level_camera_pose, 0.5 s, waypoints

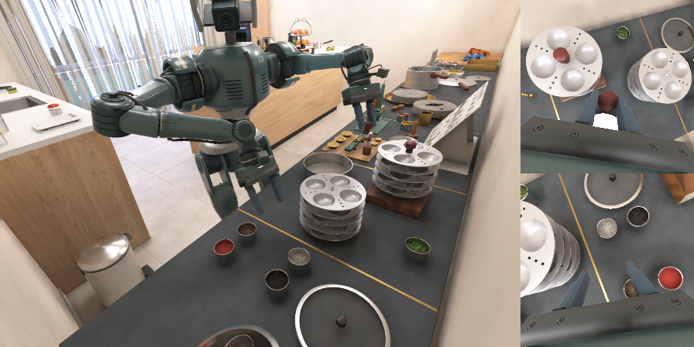R -4 441 558, 30 88 -36, -77 0 -64, 64. L 318 315 772, 15 88 -45, -95 0 -31, 30. Base. Camera 1350, -4 52 85, 100 7 0
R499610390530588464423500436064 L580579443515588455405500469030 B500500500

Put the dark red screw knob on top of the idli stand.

R499610389 L550591418506588453401500486000
